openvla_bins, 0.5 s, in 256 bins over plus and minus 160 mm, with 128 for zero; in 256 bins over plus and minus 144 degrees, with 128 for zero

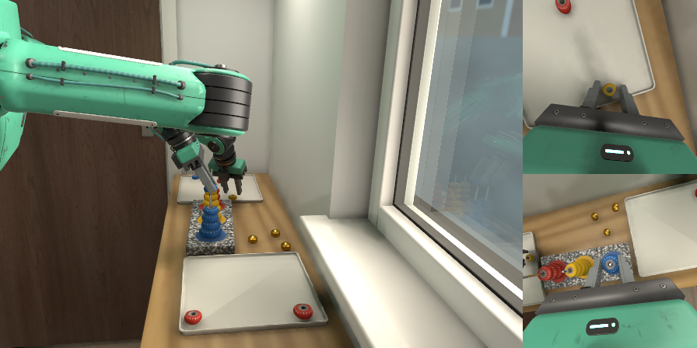R -126 28 1067, 47 83 31, 10 30 -95, 30. L -95 52 1414, 12 75 65, 94 12 -31, 37. Base. Camera 516, 2 -95 -30

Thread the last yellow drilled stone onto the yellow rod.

127 149 135 128 128 128 47 128 139 131 128 128 128 86 128 128 128
